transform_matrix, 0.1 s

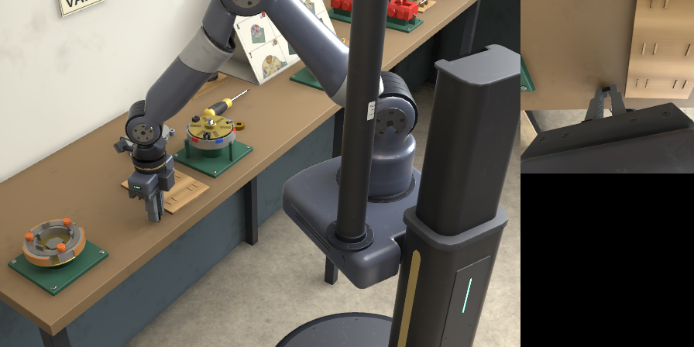R 269 416 22, 0 1 -100, 64 -77 0, 15. Base. Camera -786 745 894, 71 -39 -58, -49 -87 -1
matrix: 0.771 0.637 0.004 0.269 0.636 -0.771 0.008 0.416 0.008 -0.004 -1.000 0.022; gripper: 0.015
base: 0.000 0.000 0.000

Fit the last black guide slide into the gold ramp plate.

matrix: 0.771 0.637 0.003 0.270 0.637 -0.771 0.008 0.415 0.008 -0.004 -1.000 0.033; gripper: 0.000
